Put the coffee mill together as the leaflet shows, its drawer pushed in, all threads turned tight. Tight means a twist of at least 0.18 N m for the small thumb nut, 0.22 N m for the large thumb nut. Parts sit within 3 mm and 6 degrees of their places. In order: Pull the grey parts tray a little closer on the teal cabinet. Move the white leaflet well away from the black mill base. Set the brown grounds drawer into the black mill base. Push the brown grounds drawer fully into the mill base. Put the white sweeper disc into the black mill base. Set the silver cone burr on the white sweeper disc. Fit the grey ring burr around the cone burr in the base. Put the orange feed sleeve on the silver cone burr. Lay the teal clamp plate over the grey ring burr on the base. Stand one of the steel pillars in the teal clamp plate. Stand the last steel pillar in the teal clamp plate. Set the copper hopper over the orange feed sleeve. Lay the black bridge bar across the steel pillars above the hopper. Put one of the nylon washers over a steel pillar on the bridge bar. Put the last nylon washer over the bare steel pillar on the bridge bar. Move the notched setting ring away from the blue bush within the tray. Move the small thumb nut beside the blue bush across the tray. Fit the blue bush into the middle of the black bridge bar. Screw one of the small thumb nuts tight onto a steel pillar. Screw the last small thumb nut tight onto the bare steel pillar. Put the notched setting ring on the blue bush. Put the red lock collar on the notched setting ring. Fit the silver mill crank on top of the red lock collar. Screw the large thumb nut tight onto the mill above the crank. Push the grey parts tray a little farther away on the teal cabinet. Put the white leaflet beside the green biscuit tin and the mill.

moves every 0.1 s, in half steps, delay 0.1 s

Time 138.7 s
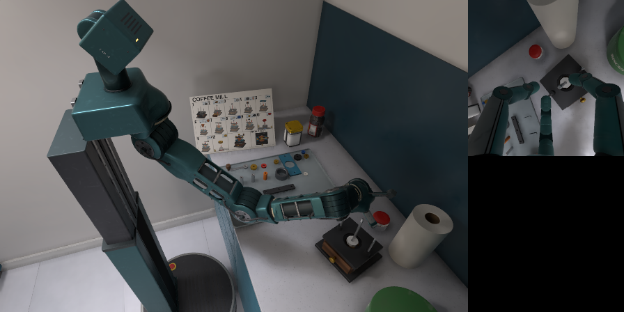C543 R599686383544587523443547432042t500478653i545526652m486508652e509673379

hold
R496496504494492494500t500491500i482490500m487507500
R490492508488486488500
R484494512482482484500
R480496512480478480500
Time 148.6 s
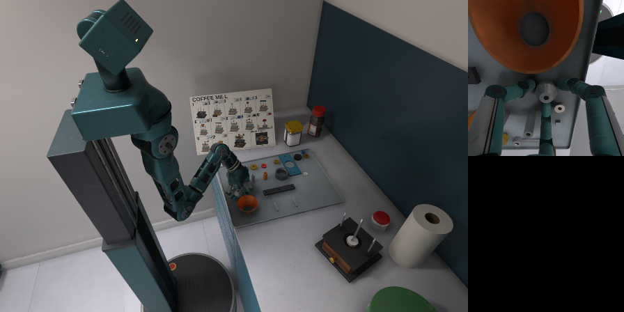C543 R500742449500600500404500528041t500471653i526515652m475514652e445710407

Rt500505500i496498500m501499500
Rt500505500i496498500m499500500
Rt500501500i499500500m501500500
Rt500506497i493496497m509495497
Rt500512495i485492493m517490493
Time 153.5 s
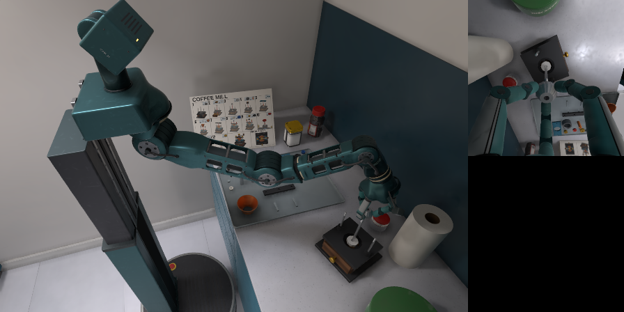C543 R602682377500600500407500537032t500477652i522512652m478513652e525648393

R502528504
R500522502
R498520502
R500518500
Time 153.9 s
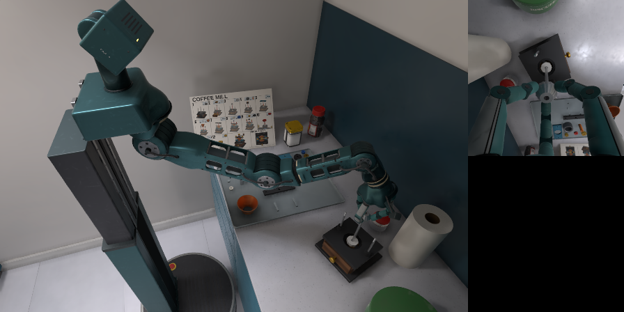C543 R602688378499600500407499537032t500477652i522512652m478513652e524651393

R500518500
R500522500
R500542502
R502554502
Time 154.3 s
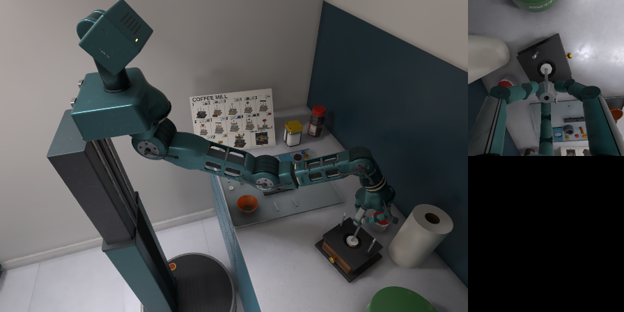C543 R602693378500600500407500537032t500477651i522512652m478513652e523653393

R502562502
R500564502
R500562502
R502556502
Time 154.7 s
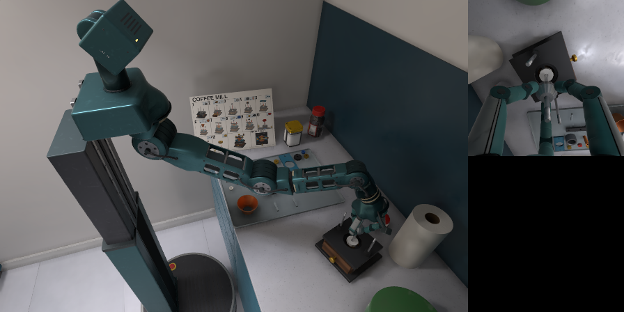C543 R602707378499600500407500537032t500477652i522512652m478513652e521658394

R502542502
R500526502t500514494i480490490m520489490
R500510502i480490490m520489490
Ri480490490m520490490
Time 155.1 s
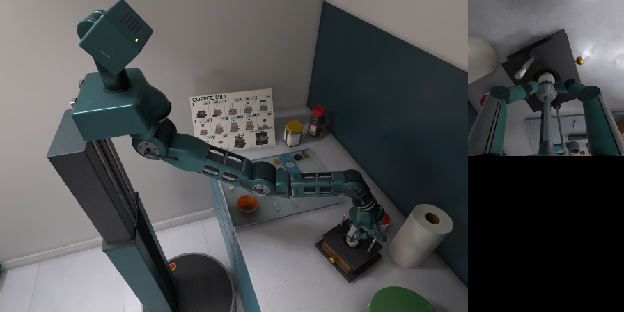C543 R602715378500600500407500537032t500477652i522512651m478513652e520660394

Ri480490490m519490490
Ri480490490m519490490
R502500502t500511496i485492493m515492493
Rt500504499i495497498m505497498
Rt500499500i501500500m499500500
Rt500499500m499501500
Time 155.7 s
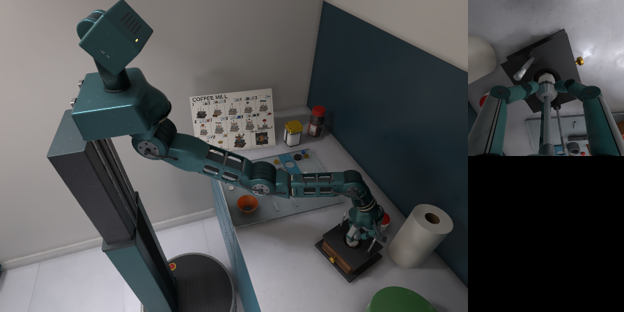C543 R602715378500600500407500537033t500476652i522513652m478513652e520660394

R500500500t500498500i501501500m498501500
Rt500495501i504502501m496502501
Rt500495501
Rm497502501
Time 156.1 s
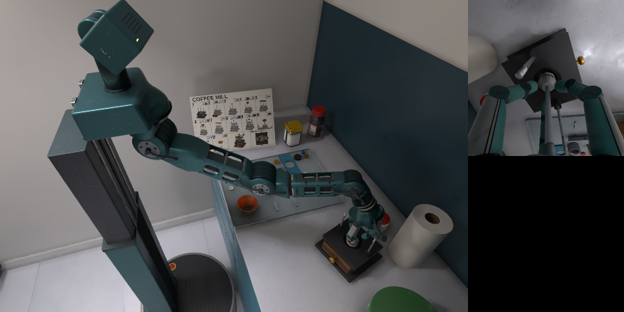C543 R602715378500600500407500536036t500474652i523513652m477514652e520660394

Rt500498500i502501500
hold
Rt500499500
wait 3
R500494500
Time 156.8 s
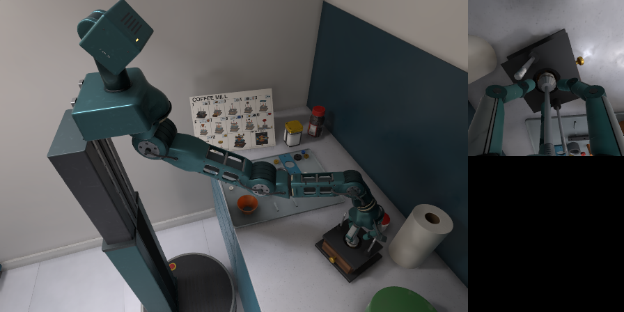C543 R602715378500600500407500537044t500470653i526515652m474515653e520660394

R500466500
R500432500
R500406500
R500396502
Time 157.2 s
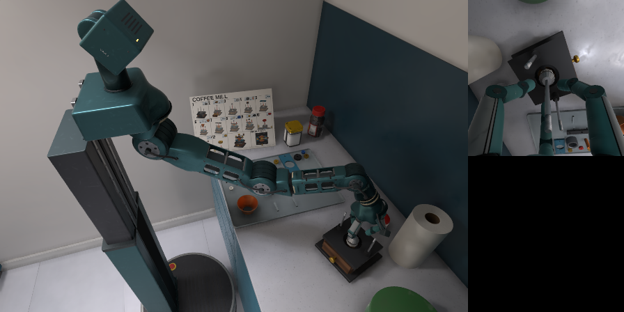C543 R602705378500600500407500537044t500470653i526515652m474515653e521659394

R500410502
R500432500
R500464500
R500488500
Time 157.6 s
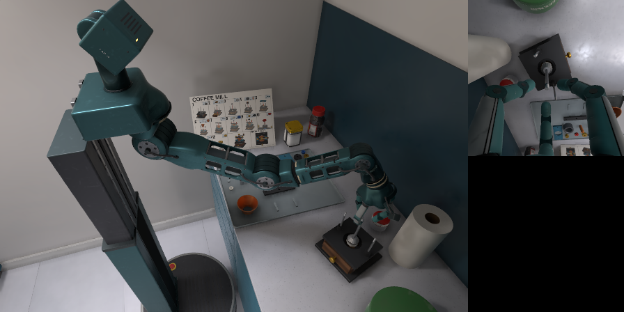C543 R602688378500600500407500537044t500470653i526515652m474515653e523652393

hold
hold
Rt500505502i496498501m492505501
Rm490506502
Rt500505502i496498501m490506502
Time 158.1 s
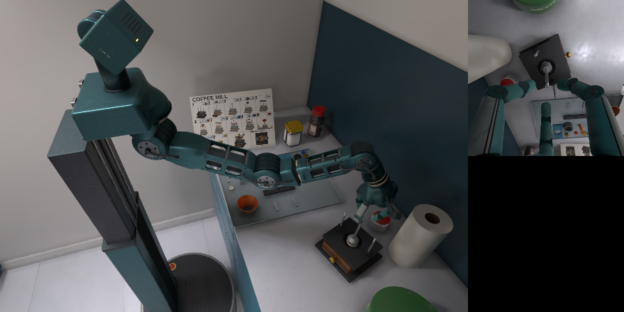C543 R602687378500600500407500537044t500472654i525515653m470517653e524651393

Rt500508500i496497501m490506501
Rt500510499i496497501m489506501
Rt500511498i496497501m489506501
Rt500508498i495497500m489506500
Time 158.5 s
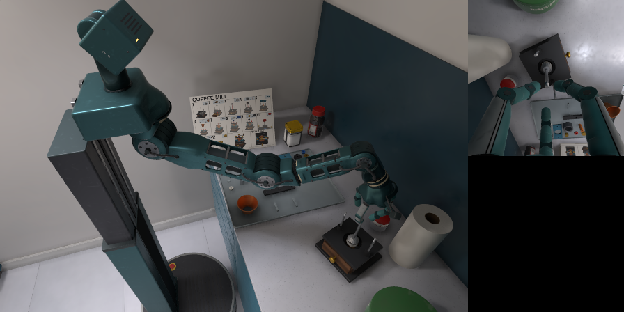C543 R602687378500600500407500537044t500482654i520512654m458524655e524651393

Ri494496499m489506499
Ri493496499m489506499
Ri494496499m489506499
Rm490506498
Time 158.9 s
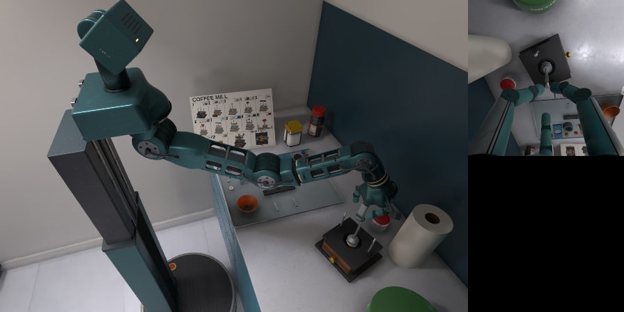C543 R602687378500600500407500537044t500488653i514508654m445532655e524651393

Ri498499499m491505498
R498498506m493504498
R489494530500500496500m495503499
R475494560502500492500m496502500
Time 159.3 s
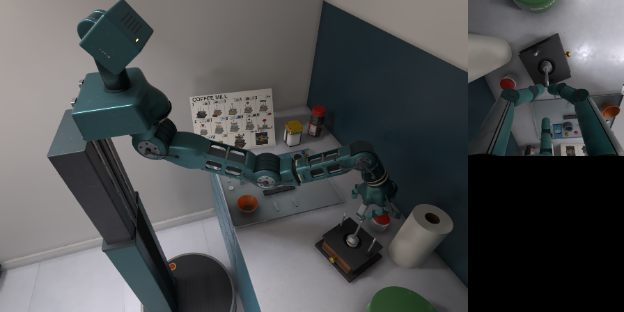C543 R602687379500600500407500537050t500488652i511506653m435538653e524651394

R464502585502498490500
R454512595502500488500
R450526595502500488500
R448534591502500488500
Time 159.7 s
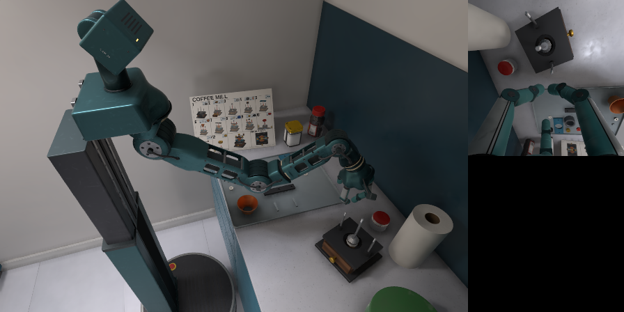C543 R593688397510600501407508536052t500488652i511506653m432539653e518666402

R448540587502500488500
R446546585502500488500
R445548583502500490500
R447548583504500490500
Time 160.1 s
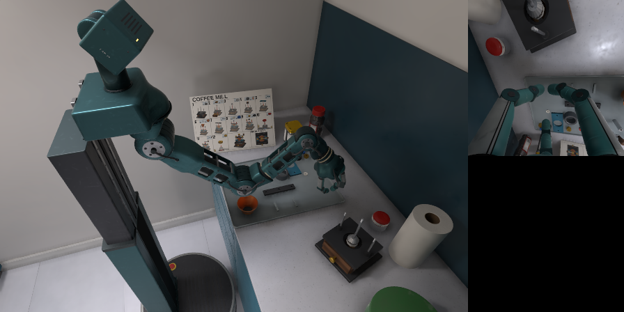C543 R582697416519598502408517536052t500488652i511506653m432539653e505683413

R447550581504500488500
R445552579502500488500
R445552581502500488500
R447552581504500488500
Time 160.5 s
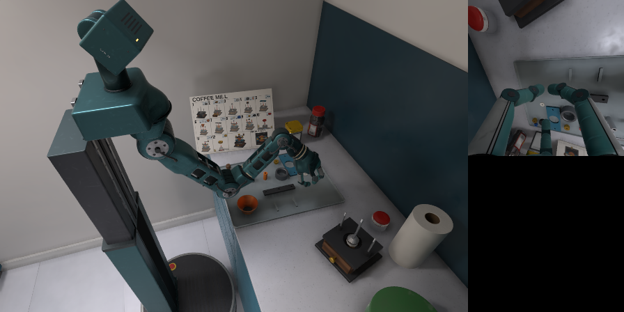C543 R570708434529596504411525537052t500488652i511506653m432539653e490695420

R447554579502500488500
R447556577502500488500
R449560575504500486500
R453562571504500488500
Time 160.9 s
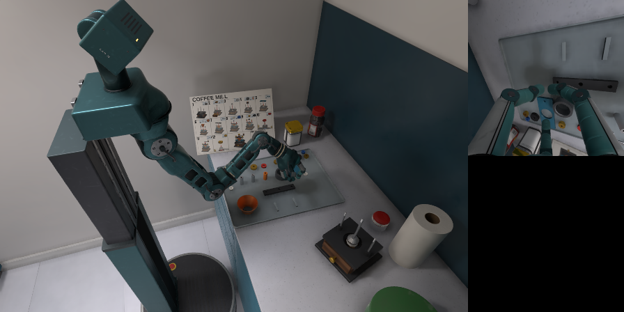C543 R559720451538592505414533538052t500488652i511506653m432539653e474702424

R463556555502500492500
R477546534500498494500
R488530518
R496512506502500500500
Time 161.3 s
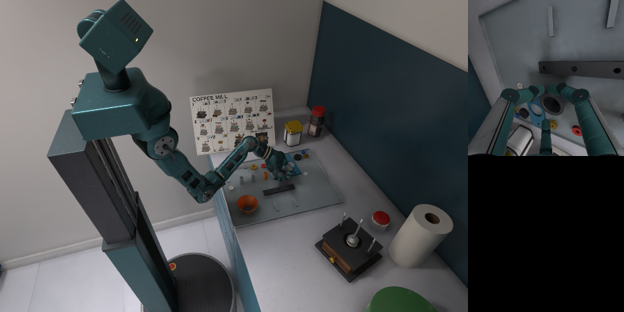C543 R552731462544590506416539537052t500488652i511506653m432539653e465705424

hold
hold
hold
R500504512
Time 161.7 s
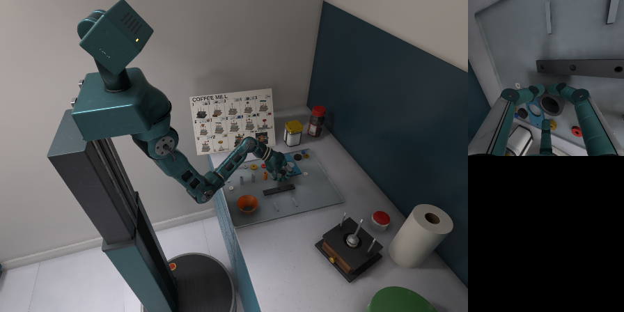C543 R552732462544590507416538538052t500488652i511506653m432539653e464705423

R502510524498500500500
R502518518
R500524508
R498526500
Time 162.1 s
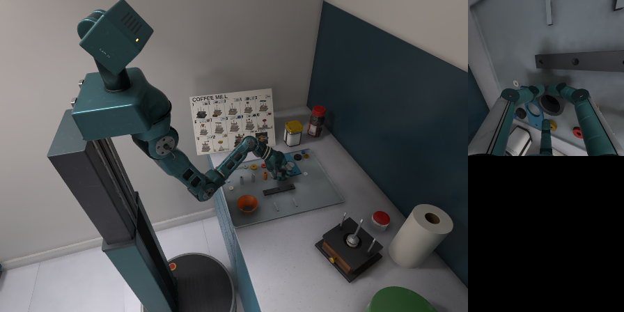C543 R552734466544590506416539537052t500488652i511506653m432539653e465705425

R498524498
R500516502
R500510504
hold
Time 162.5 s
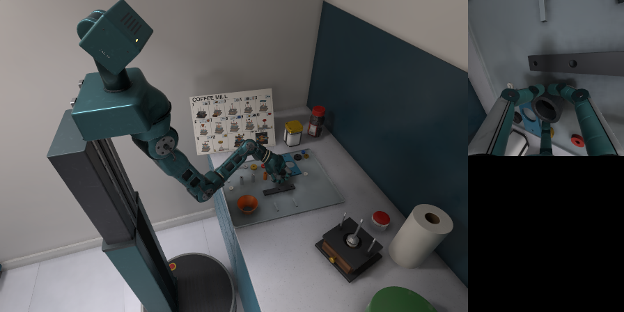C543 R552739466544590506416539538052t500488652i511506653m432539653e464705425

hold
hold
Rm504498500
Rm509495502
Rm509495502
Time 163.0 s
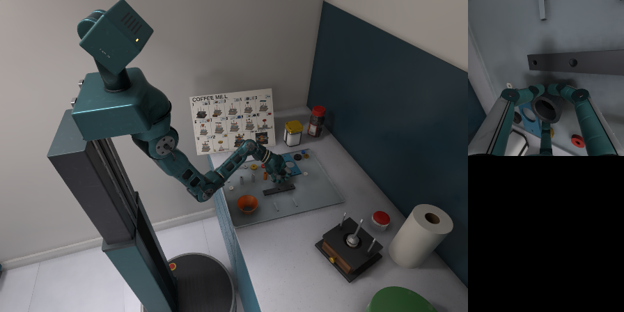C543 R552739466544590506416539537052t500488652i511506653m432539653e464705425

Rm509495501
Rm507496500
R500500500m508495500
Rm509495500
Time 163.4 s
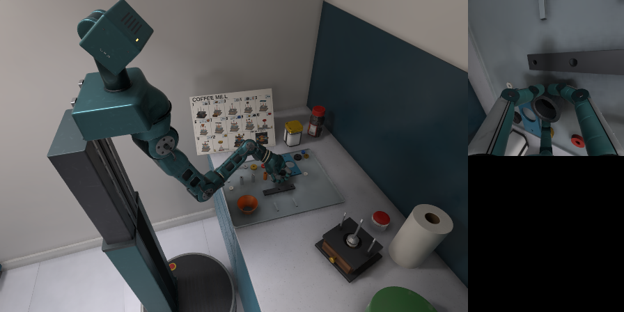C543 R552739466544590506416538537045t500488652i511506653m441534654e464705425

Ri499499500m511494500
Rm512493501
Ri497498499m514492500
Rm515491501
Rt500501499i496498498
R500496500
R500482500
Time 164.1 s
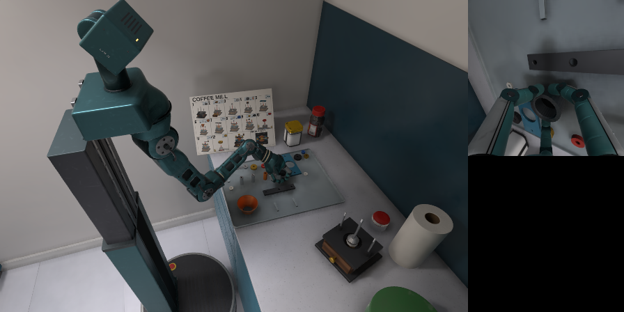C543 R552739466544590506416539537044t500487653i511507653m444532654e465705425

R500464498
R502438496502502500500
R506420486
R519418460500506500500
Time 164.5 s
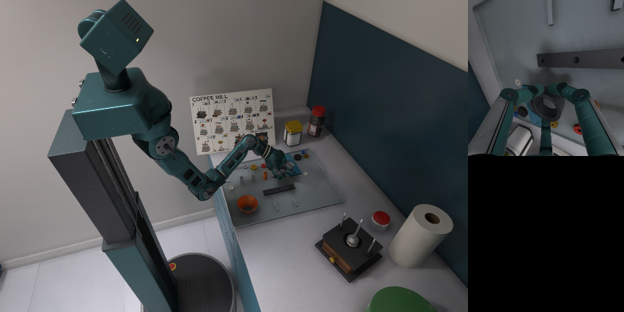C543 R553729466544590506416538538044t500487652i512507653m444532654e466705426

R533428433500510500500
R541440419500510500500
R542446413500510500500
R542448409500512500500
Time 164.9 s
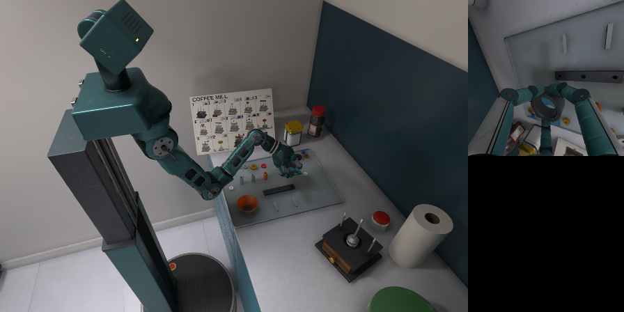C543 R560715451544590503418538543044t500487652i512507653m444532654e472703425

R544448409500512500500
R542452411500512500500
R542454411500512500500
R544454409500512500500
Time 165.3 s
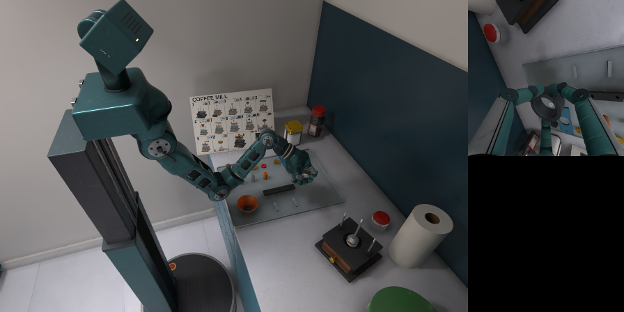C543 R569704431544590500422538551044t500487652i512507653m444532654e481700421

R544454409500512498500
R542454409500512498500
R542454409500512500500
R542454409500512500500
